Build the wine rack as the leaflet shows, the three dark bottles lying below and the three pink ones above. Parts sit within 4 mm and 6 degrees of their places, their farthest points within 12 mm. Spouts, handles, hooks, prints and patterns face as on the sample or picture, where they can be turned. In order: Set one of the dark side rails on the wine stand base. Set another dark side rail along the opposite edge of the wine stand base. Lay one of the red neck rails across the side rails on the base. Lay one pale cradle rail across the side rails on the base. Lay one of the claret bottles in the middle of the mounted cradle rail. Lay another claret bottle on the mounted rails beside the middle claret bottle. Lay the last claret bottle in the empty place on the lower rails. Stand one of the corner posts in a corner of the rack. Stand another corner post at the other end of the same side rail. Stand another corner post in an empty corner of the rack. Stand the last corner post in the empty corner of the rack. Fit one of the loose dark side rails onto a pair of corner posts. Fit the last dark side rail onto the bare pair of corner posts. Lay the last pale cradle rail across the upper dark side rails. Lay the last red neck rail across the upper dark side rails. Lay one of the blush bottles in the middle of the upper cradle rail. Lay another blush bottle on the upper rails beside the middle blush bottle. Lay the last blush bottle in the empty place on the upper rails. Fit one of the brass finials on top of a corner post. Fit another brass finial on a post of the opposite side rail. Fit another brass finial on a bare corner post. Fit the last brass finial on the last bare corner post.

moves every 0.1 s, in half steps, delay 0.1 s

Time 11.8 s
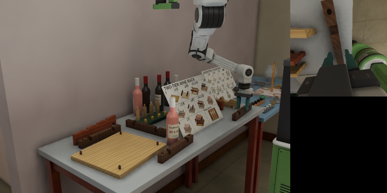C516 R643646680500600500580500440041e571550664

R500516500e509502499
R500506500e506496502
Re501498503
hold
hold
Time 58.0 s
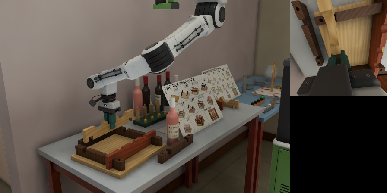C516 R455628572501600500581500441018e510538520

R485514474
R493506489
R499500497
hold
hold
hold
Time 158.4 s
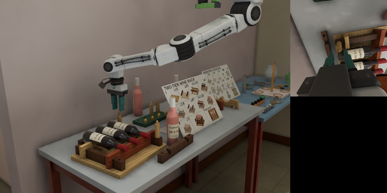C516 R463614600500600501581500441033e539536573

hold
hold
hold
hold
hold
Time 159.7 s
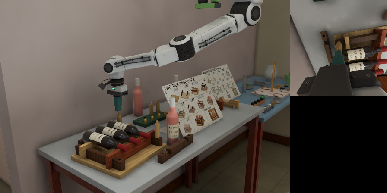C516 R463616600500600501581500441000e539537573

R500508500
R500504500
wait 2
R503508499
R505514497
hold
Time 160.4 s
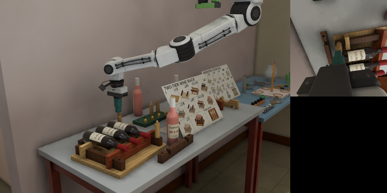C516 R463617600500600501581501441000e539538574

hold
hold
R504522499
R506528500
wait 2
R507536498
R509540499
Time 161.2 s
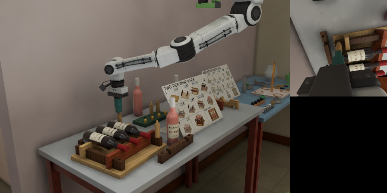C516 R463617600500600501581501442000e539538573

R509542499
R507542498
hold
hold
R507544498
R507546498
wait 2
R503522499
R501502498
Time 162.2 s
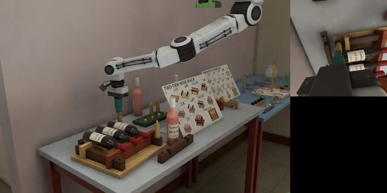C516 R464617600500600501581501442000e539538573

R501484498
R500470500
R500470500
R500482500
hold
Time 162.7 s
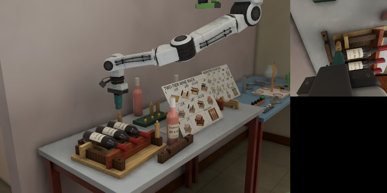C516 R464613600500600501581500442000e539536571

R500498500
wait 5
R500502500
hold
hold
hold
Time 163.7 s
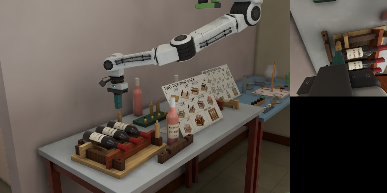C516 R464612600500600501581500442000e539536571

R502496501
R502490501
R501488498
R501488498
R500488500
R500488500
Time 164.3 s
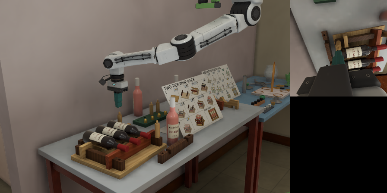C516 R464610600500600501581500441000e539535570

hold
hold
hold
B502502500
B507508500
B515518500
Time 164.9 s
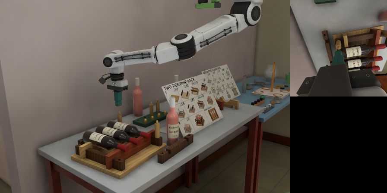C516 R463609600500600501581500442000e538535570

B523526500
B528533500
B532537500
B534539500
B534539501
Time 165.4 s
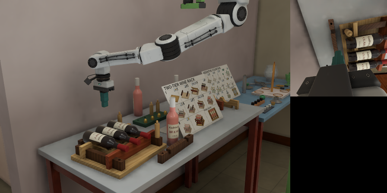C516 R441609596500600501581500442000e514535567

B531537500
B527532500
R502498501 B522525500
B515517500
hold
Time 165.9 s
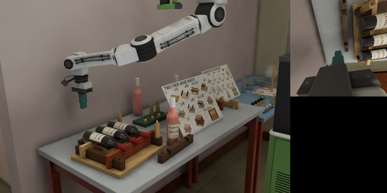C516 R419609593500600501581500442000e494535564

hold
hold
hold
hold
hold
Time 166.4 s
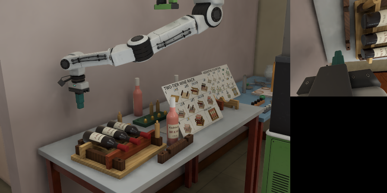C516 R418609593500600501581500442000e494535564

hold
E500501
E502514
E504534
E506548
E505543
hold
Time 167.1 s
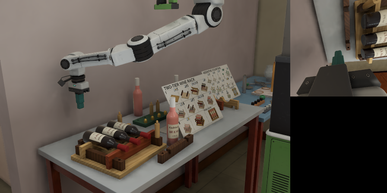C516 R418609593500600501581500442000e494535564

hold
hold
hold
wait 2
R502500501500500500539
R508500507
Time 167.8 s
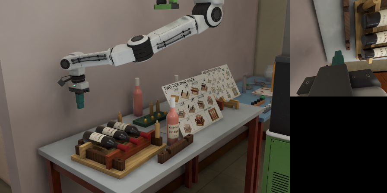C516 R418609593500600501581500442000e494535564

R516502514
R530504528
R543508539500502500500
R559510554
R570512564500502500500
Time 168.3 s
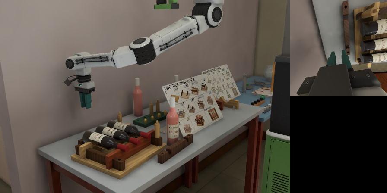C516 R427610601500600501581500441031e497538560

R576514571500502500500e520520486
R578514571501504498500
R580514572
R580514572501502498500
R578514571500502500500
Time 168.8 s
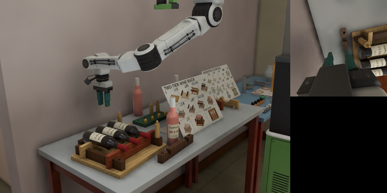C516 R447614620500600501579500439039e502545559

R578514571500504500500e503520514
R579514574
R579514574
R580514572501502498500
R578512571500504500500
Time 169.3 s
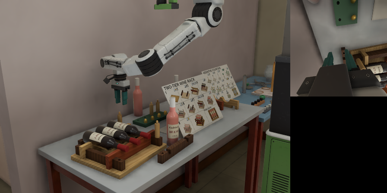C516 R466618637500600500578500438039e503550562

R578514571
R578514571500502500500
R578514571501502498500
R578514571501504498500e493522555
R578514571500504500500
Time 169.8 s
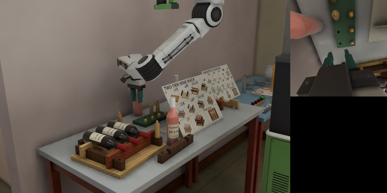C516 R488622657500600500576500435039e502558576

R575512568
R563510559500502500500
R551508546
R535506532
R524504522
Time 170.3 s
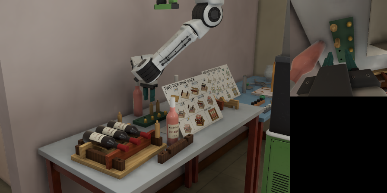C516 R503624671500600500575500434039e502563588

R511502510
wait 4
R500498500
hold
hold
hold
R497502501
R497506501500502500500
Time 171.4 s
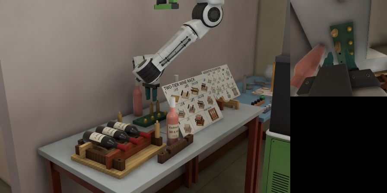C516 R504625673500600500575500434039e502564590

R499514504
R500522504
R499534502
R500540500
R500538500
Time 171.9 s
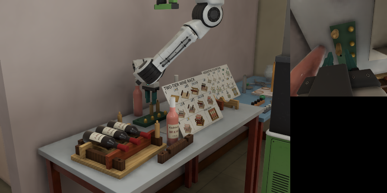C516 R504632673500600500575500433039e504566591

R500532500
R500522500499500502500
R500512500
R500504500
hold
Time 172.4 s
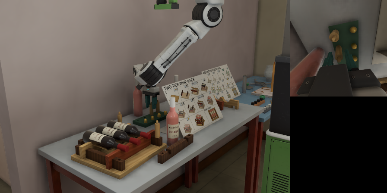C516 R504637673500600500575500433039e505567591

hold
R502500501500500500461
hold
hold
hold
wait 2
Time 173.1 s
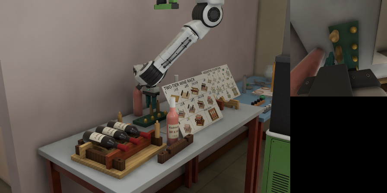C516 R504637673500600500575500433023e505567591

hold
hold
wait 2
R500488500
R501476498
R500458496
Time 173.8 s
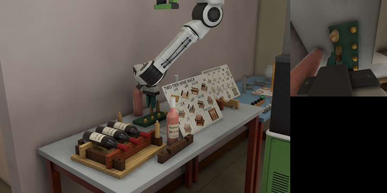C516 R504635673499600500575500433022e505567591

R498444489
R493432472
R491430454
R486438433
R484450417499498497500
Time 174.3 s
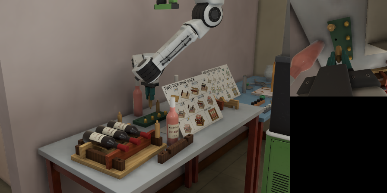C516 R502620666499600500575501433022e502562585

R480460403
R478468396498498499500
R479474394
R479476394500498500500
R477476394500498500500
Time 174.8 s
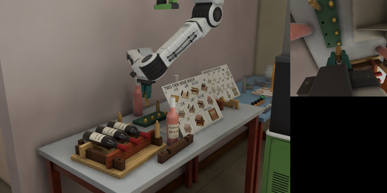C516 R497611638500600500576500435022e509552556

R478476392
R478476392498498499500
R479476394
R479476394500498500500
R477476394500498500500
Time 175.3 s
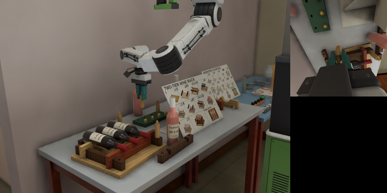C516 R491604610500600500577500436022e524541534

R477476394500496500500
R477478394
R478480392
R478482392498498499500
R478486392
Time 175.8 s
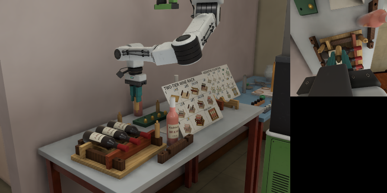C516 R486599585500600500578500437022e537532523

R478492392500498500500
R478496392499498502500
R478500392499498502500
R478502392
R477504389500498500500
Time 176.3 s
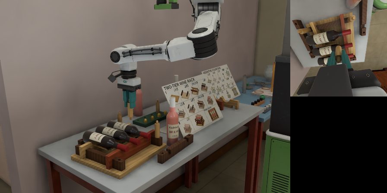C516 R480598557500600500579500439022e550526517

R478510392
R477516394498496499500
R478524398e500500500
R480532403499498502500e495506502
R483546413
